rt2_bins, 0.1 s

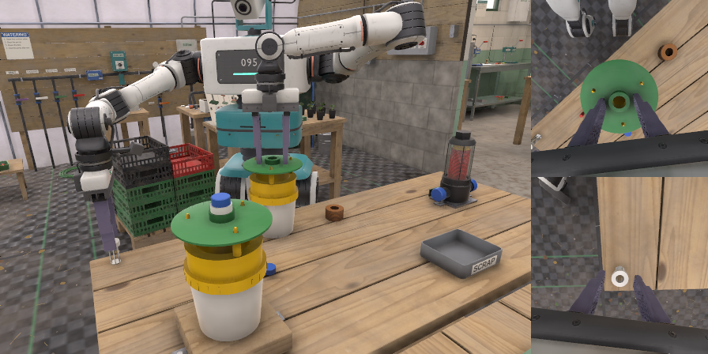R 591 -220 64, 0 0 -100, 87 50 0, 54. L 381 109 197, -1 0 -100, -12 99 0, 53. Base. Camera 1212 280 452, -92 -21 -34, -21 98 -3

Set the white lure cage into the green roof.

0 128 128 127 128 128 128 147 128 128 128 128 128 128 130 128 128 128
